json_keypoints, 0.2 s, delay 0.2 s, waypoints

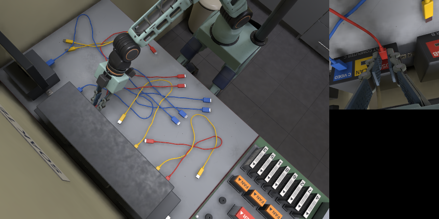R 729 -102 875, 58 0 -82, -1 100 0, 15. Base. Camera 851 229 1786, -31 -15 -94, -69 71 12
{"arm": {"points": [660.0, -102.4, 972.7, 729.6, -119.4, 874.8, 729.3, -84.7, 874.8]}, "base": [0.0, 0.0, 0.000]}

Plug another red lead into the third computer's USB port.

{"arm": {"points": [660.3, -102.6, 971.7, 731.0, -125.3, 874.8, 730.8, -79.5, 874.7]}, "base": [-0.4, 0.3, 0.000]}
